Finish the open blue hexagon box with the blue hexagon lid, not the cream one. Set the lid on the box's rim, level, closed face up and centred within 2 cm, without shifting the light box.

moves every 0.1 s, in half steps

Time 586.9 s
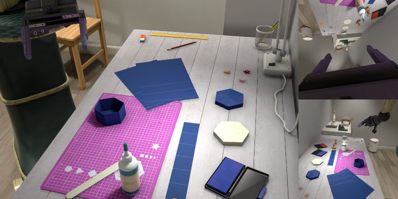C537 R443580405515550415599499517110e432479489

hold
R506502502501500496500
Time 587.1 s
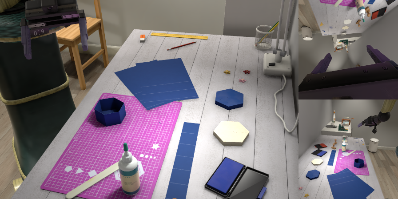C537 R443580405515550415599499517110e432479489

R515508506503500490500
R528516512505500481500
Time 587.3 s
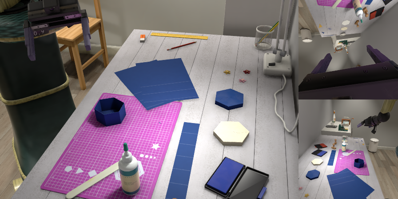C537 R445581406518550415598493517110e432480488

R543524518508498471500
R552526521512498466500
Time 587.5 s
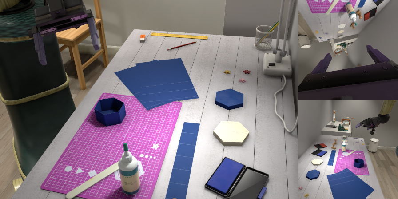C537 R450584408524551417597481517110e433481486

R556528524514498465500
R554528523516498465500
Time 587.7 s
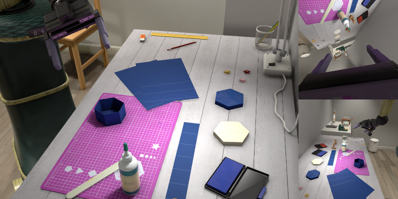C537 R456588411532552420593467516110e434482483

R554530523518500466500
R554530523520500466500
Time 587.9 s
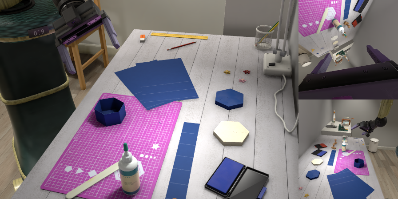C537 R462591413538553424588455513110e435484480

R553530525521498469500
R554530523521498469500
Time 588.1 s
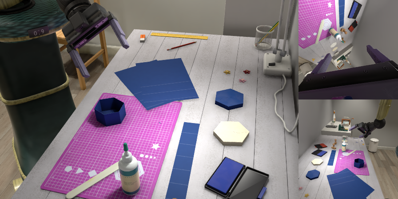C537 R468594416545554428582444509110e437486477

R554530523523500469500
R553530525525500472500
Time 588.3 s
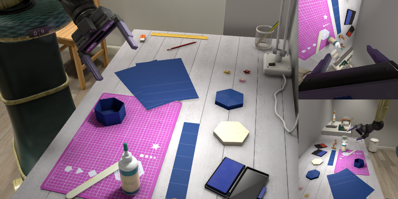C537 R474598418551554433575434503110e438488474

R553530525524500474500
R553530525526500474500
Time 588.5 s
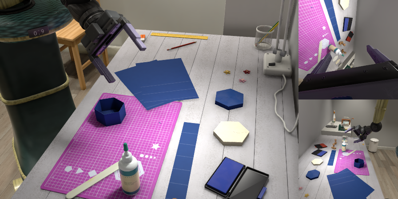C537 R479601421556555438568427496110e439490471

R553532525528500475500
R551530525527500477500e509526469
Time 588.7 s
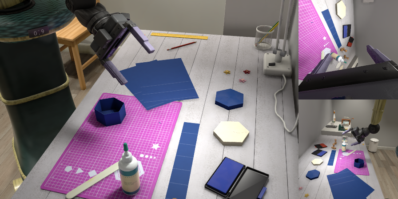C537 R485605424561556444561422488110e440493467

R551530525529500477500e509526469
R551530525531500480500e507526467
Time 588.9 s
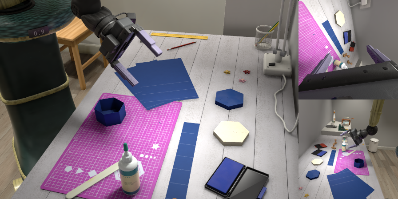C537 R491608427565557450554419479110e441496464

R551530525531500480486
R551532525532500482500
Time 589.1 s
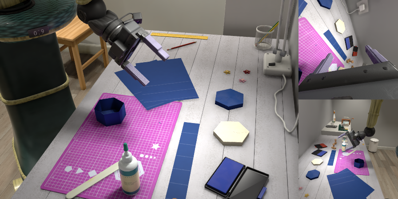C537 R496612429569557456548418469096e442499460

R551532525533500484500
R551530527533502486500
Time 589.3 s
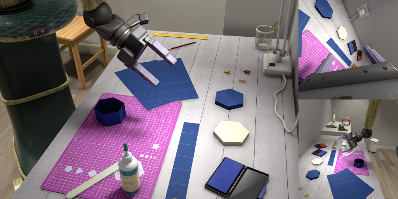C537 R502615432572559463543420458096e442503455

R551532527533502486500
R551532527535502487500
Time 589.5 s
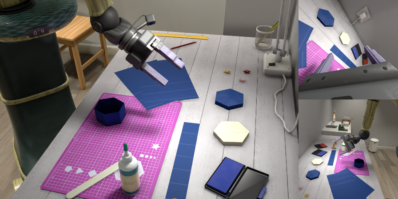C537 R508619435575559470539424448096e443507451

R549532524534502489500
R547532526534502491500
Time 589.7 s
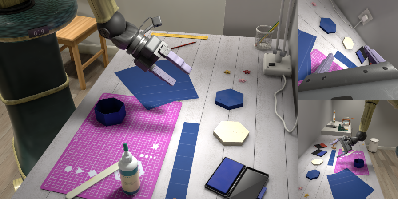C537 R513622438577560476535430438096e443511447

R548532528535502493500e502546465
R549532526535502495500e501548467
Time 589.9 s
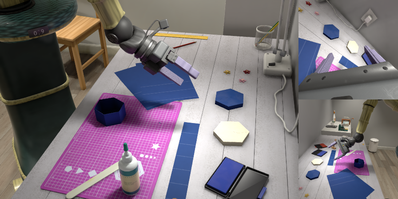C537 R519626441578560484533438429096e443516443

R549532526534502497500e498552464
R549532526536502498500e498556464
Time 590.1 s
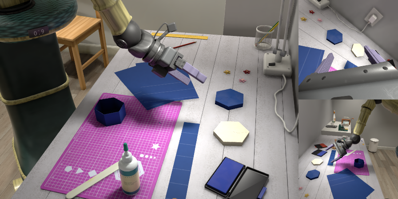C537 R524629444578562491532448421096e443522439

R549532524536502498500
R549534526535504500500
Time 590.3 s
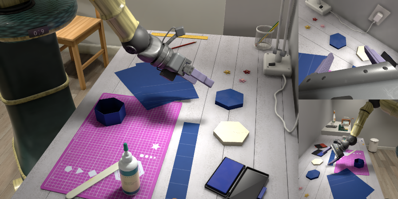C537 R530633446579562498530459414096e443528436

R547534526534504503500
R547532526534504505500
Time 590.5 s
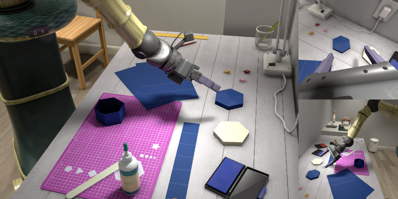C537 R535637449577563505530471409096e443535433

R547532526534504505500
R547532526534504505500
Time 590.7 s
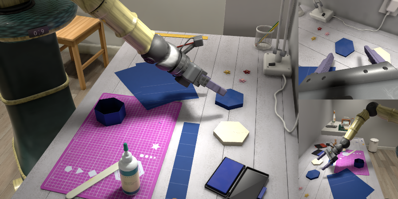C537 R540641452576564512528484406096e443543431

R543530523531504507500
R534524518523502507500
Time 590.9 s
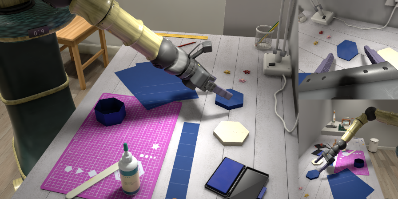C537 R545644454574564518527495404096e444551430

R521514512513502504500
R509506507508500502500
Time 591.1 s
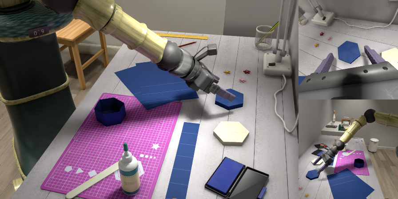C537 R547645455574564520527499404096e445555430

R501502502
R500500500
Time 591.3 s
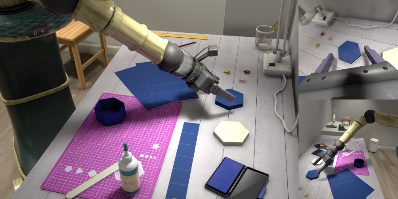C537 R547645455573564521527500404096e445556430

hold
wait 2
R504504501
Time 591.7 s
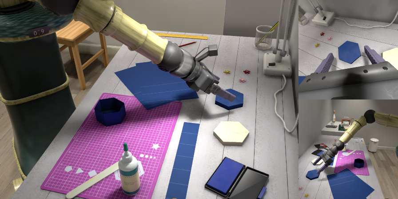C537 R547645455574564521527500404096e445556430

R511512505
R518522509
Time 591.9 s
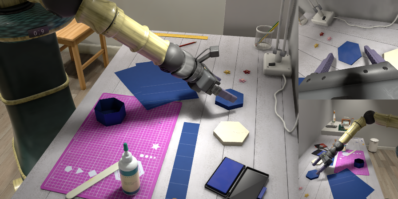C537 R548647456574564521527500404096e446557431

R522528510500502500500
R519530507
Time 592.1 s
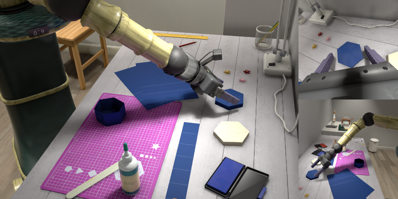C537 R551651457574564521527500404096e448560433

R515526504
R512522503
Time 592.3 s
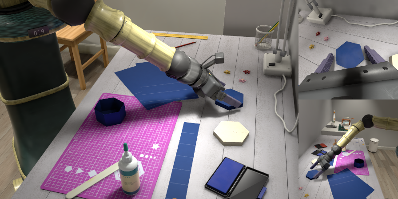C537 R552653457574564521527500404096e449564434

R508516502
R504510501
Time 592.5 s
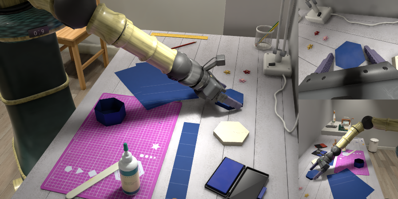C537 R553655458574564521527500404096e450566435

R500502500
hold
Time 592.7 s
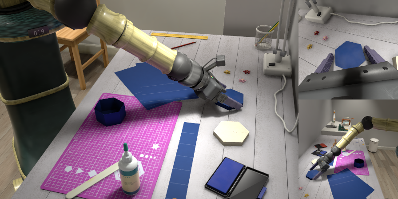C537 R553655458574564521527500404096e450566435

R498498499500500500497
R500500500500500500496
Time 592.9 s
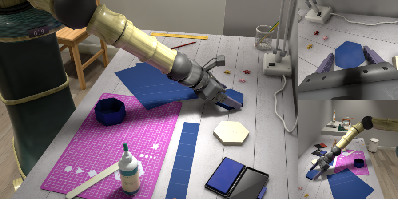C537 R553655458574564521527500404092e450566435

hold
R500500500500500500497
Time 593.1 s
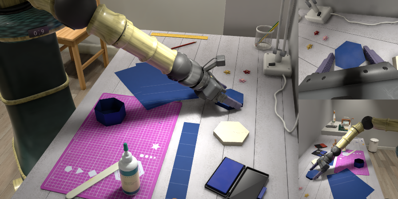C537 R553655458574564521527500404089e450566435

hold
R500498500500500500497
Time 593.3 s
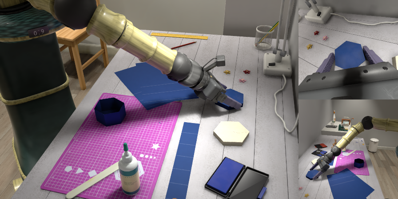C537 R553655458574564521527500404086e450566435

hold
R500500500500500500497
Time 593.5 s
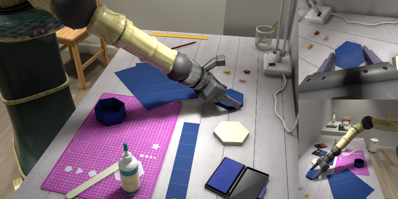C537 R553655458574564521527500404084e450566435

hold
hold
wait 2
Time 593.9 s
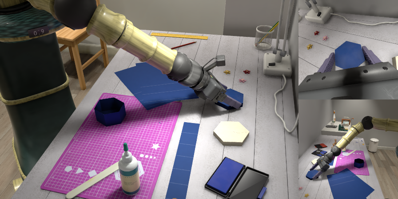C537 R553655458574564521527500404084e450566435

R496490499
R490478497
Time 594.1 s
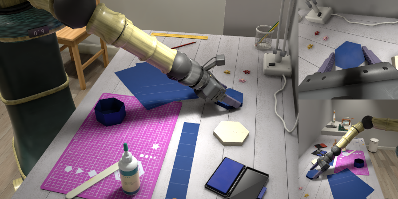C537 R552654458574564521527500404084e450566434

R472466496
R450462494499500502500
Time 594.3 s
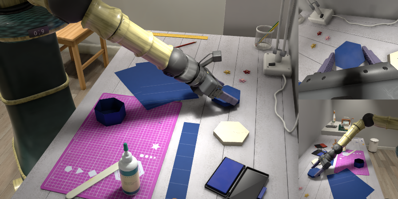C537 R549650457574565520527500404084e448562433

R429460488501500504500
R413460486501500504500
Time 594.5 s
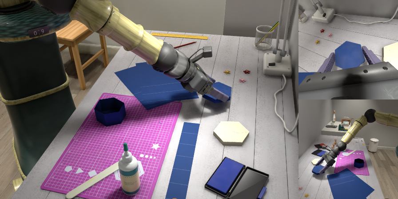C537 R540646456573566520526501403084e444555429

R403460483501500504500e441432467
R402464485501500504500e436436469
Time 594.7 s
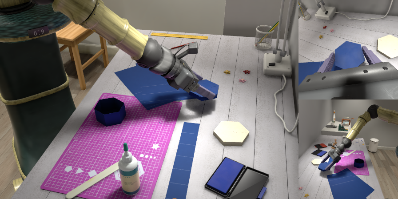C537 R529641454572567520526501403084e437547425

R400468484500500506500
R400472484
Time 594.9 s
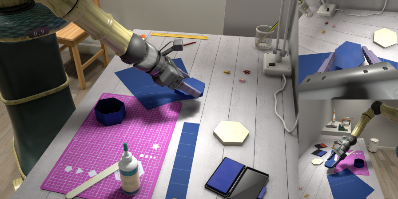C537 R519638452570568520526502403084e430541422

R399476484503498505500
R397482483503498505500
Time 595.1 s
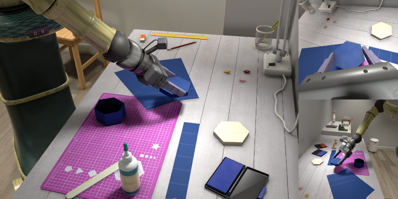C537 R508636450569569521526503403084e421536419

R397488483500500506500
R397492483500500506500
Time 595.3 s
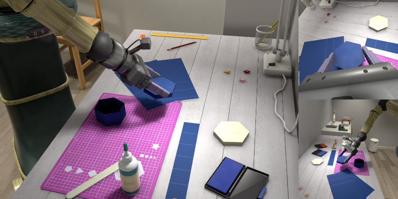C537 R496634448568570521526503403084e412533417

R397494483503500505500
R397494481503500505500e412482488
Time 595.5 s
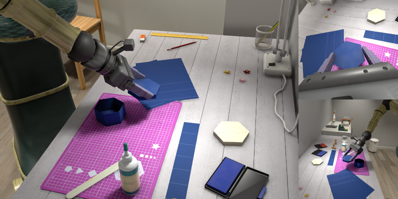C537 R485634446567571521525505403084e402531414

R401496482501500504500
R408500487501500504500
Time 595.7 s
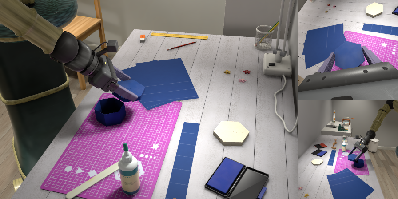C537 R474633445566572521525505403084e393529414

R418508487501500504500
R432516489
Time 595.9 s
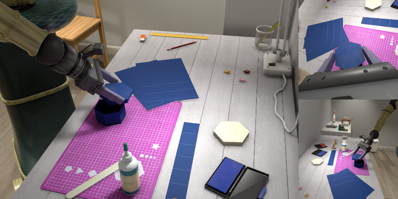C537 R466634443565573521525506403084e384529413

R458520492501500502500
R482520497
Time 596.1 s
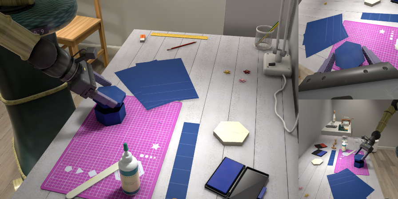C537 R462636443565573522525507403084e379531413

R496514499
hold
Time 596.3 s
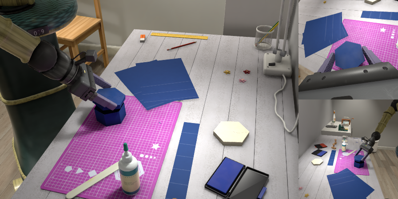C537 R462638443564573522525507403084e379532412

R500500500
hold
hold
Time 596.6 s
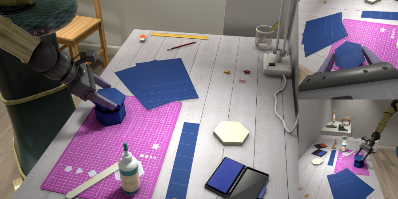C537 R462638443564573522525507403084e379532412

R502508501
R501516502
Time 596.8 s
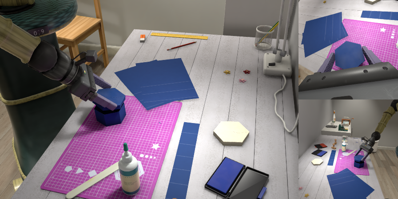C537 R462638443564573522525507403084e379533412

R501516502501500498500
R500512500
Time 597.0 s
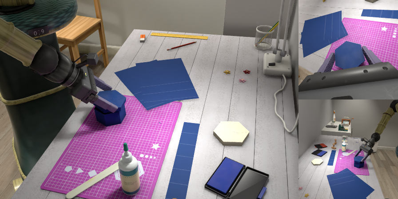C537 R462640443565573522525507403084e379535411

R498508499
R496506501498500499500
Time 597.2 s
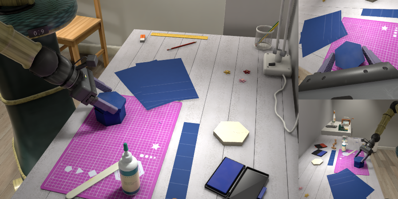C537 R462641443565573522525507403084e379537411

R495504503499500498500
R493502504499500496500
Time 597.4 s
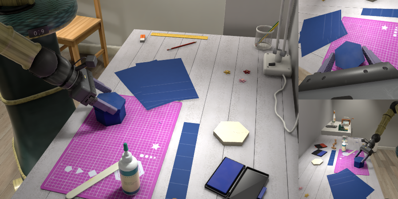C537 R462642443566572521525506403084e378537411

R493502502498500493500
R496502501498500491500
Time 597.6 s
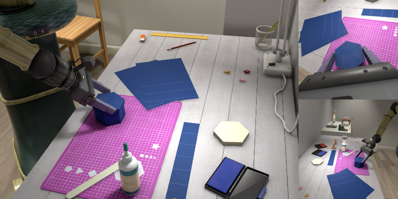C537 R461642443567571521525505403084e376539410

R498502499496500491500
R500504500496500491500
